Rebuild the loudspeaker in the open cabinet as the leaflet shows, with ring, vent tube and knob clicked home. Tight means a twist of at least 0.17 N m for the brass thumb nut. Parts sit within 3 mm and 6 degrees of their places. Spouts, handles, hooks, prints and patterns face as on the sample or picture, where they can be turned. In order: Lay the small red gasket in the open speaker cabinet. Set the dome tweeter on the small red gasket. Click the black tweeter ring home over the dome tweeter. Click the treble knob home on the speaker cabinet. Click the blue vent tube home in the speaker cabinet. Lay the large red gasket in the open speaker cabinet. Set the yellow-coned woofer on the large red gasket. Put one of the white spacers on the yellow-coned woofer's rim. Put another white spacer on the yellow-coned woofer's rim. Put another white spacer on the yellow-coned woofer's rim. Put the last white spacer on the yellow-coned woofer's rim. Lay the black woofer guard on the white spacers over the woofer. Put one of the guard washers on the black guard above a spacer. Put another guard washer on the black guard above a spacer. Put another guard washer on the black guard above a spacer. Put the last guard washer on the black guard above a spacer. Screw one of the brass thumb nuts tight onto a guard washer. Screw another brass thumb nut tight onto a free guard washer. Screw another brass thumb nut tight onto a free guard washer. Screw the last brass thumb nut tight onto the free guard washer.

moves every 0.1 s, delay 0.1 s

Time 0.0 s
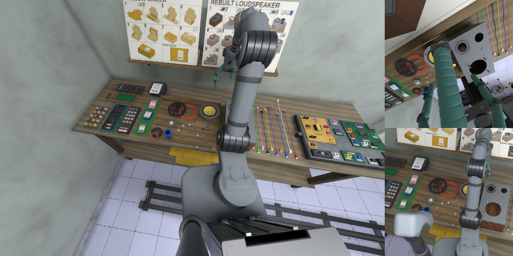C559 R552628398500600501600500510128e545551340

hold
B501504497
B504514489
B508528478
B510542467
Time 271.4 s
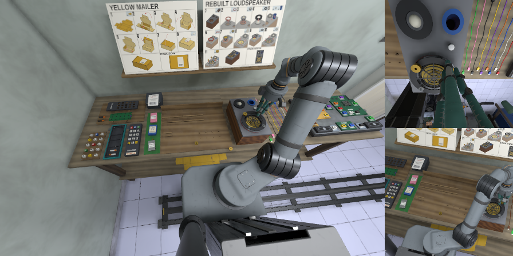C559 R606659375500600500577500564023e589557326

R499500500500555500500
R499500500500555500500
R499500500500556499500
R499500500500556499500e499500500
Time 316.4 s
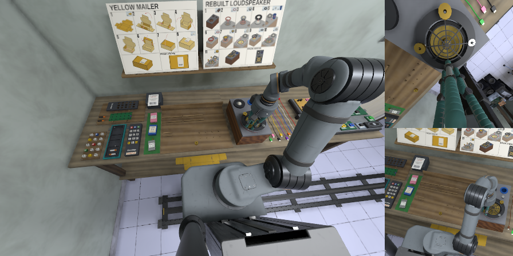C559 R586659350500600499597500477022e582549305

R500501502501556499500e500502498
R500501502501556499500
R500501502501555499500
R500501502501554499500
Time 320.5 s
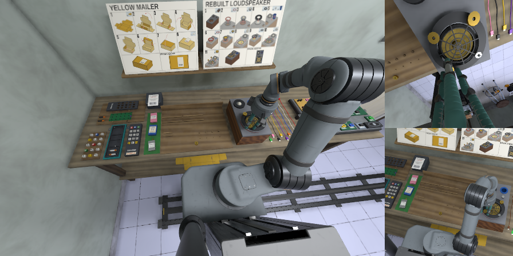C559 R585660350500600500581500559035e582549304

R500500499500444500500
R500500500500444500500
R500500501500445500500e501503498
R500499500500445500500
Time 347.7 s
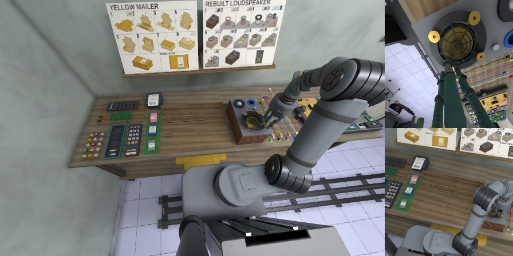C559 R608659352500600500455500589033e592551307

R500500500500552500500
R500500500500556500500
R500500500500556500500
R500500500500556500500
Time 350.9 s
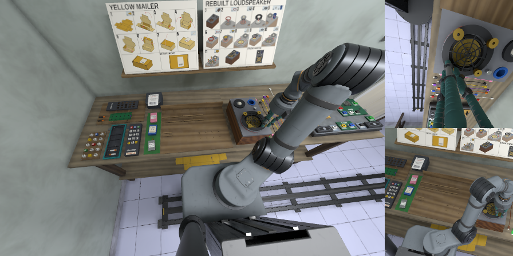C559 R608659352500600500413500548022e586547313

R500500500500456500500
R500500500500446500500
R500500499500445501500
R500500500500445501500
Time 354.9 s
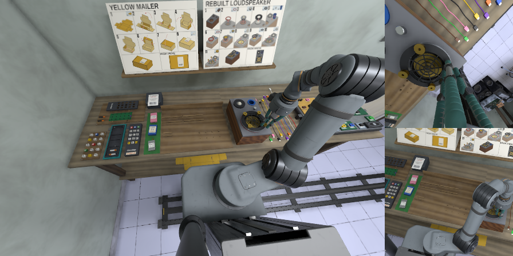C559 R608659352500600500597500476022e591550309

R500500501500556499500
R500500501500555499500
R500500501500556499500e500500500
R500500501500556499500
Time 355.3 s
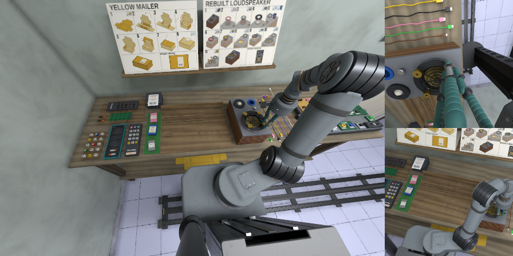C559 R608659352500600499557500418022e590549310

R500500501500555499500
R500500501500555499500
R500500501500555499500
R500500501500556499500
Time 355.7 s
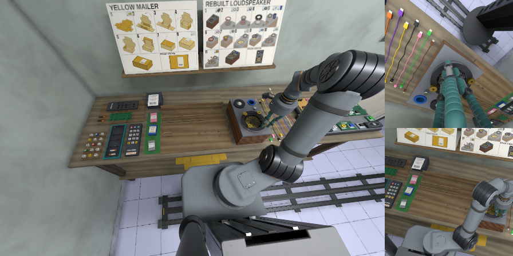C559 R608659352499600500468499405022e590549310

R500500501500556499500
R500500501500556499500
R500500500500555499500
R500500500500555499500
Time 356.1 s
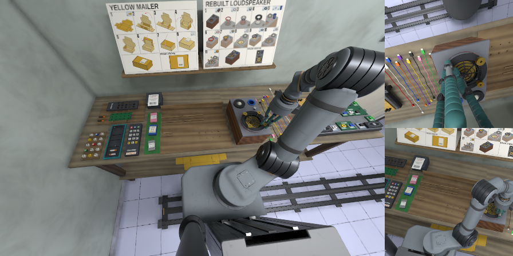C559 R608659352499600501408499460022e588548311

R500500500499555499500
R500500500499556500500e498500502
R500500500499552500500
R500500500499532500500
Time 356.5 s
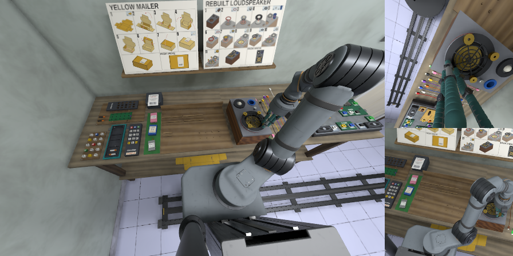C559 R608659352500600501408499539023e587547312

hold
hold
R500500500500500500500
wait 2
R500500500500477500512
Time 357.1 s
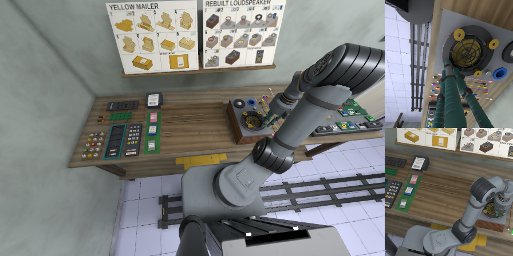C559 R608659352500600501412499548022e586547313

R500500500500454500500
R500500500500445500500
R500500500500445500500
R500500500500445500500
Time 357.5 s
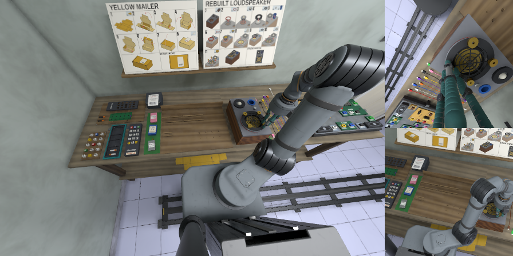C559 R608659352500600500401500486023e587548312

R500500500500444500500
R501500500500444501500
R501500500500445501500e506503496
R500500500500445500500
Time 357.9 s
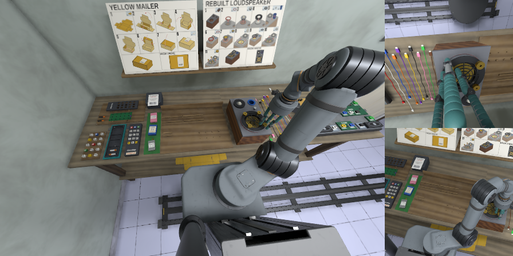C559 R608659352500600500435500424035e588548311

R500500499500445500500
R500500500500445501500
R500500501500444501500
R500500500500444501500
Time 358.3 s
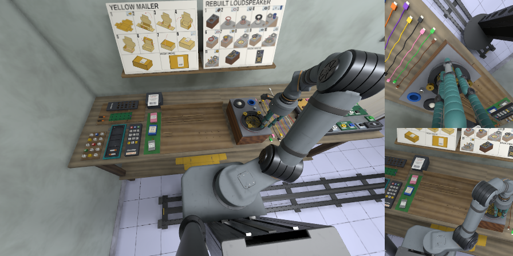C559 R608659352500600500522500403035e590549310

R500500499500445500500
R500500500500445500500
R500500501500445501500
R500500500500445501500
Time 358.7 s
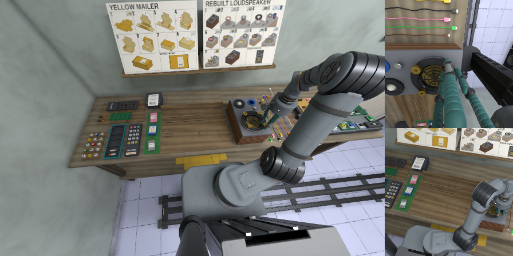C559 R608659352501600500587499451035e590550309

R500500500500445501500e503503496
R500500500500444500500
R500500499500445500500
R500500500500445500500
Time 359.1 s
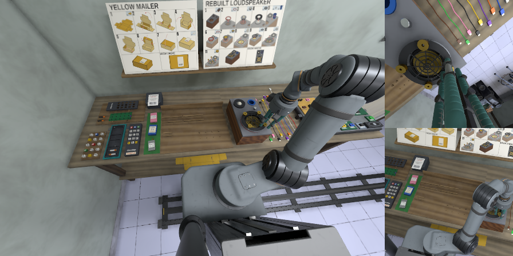C559 R608659352501600500595499531035e591550308

R500500501500445501500
R500500500500444501500
R500500500500445500500
R500500500500445500500
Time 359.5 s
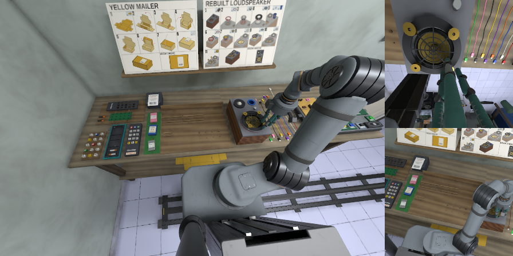C559 R608659352500600500542500591035e591551307

R500500500500444500500
R500500500500444500500
R500500500500452500481
R500500500500491500500
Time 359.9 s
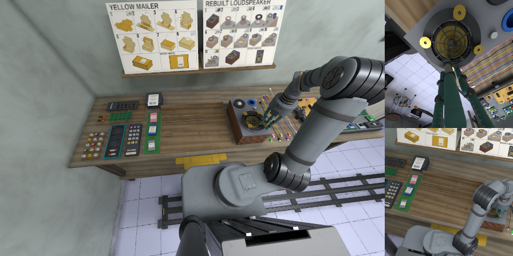C559 R608659352500600501462500592035e591551307

R500501500500532500500e501502499
R500501500500552500500
R501500500500556500500
R501500500500556500500
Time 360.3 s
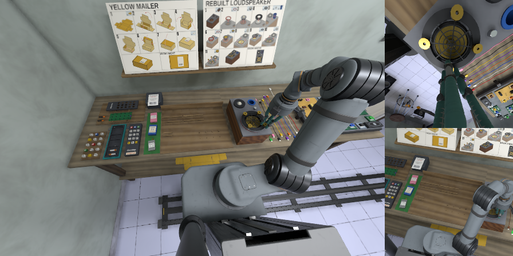C559 R608659352500600501505499600023e592551307

R500500500500555499500
R500500500500555499490
R500500500500556500500
R500500500500556500500
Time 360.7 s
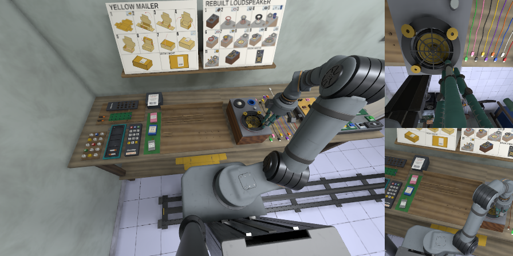C559 R608659352500600500577499564023e591550308

R500500500500555500500e501501501
R500500500500556500500
R500500500500556500500
R500500500500555500500
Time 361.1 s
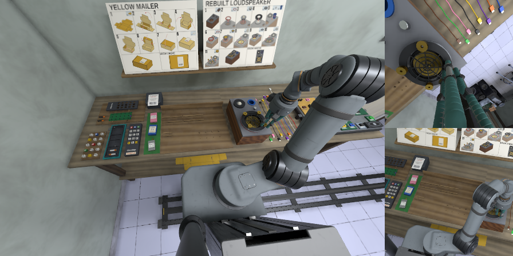C559 R608659352500600500599500485023e591550309

R500500500500555500500
R499500500500555500500
R499500500499555499500
R499500500499556499500
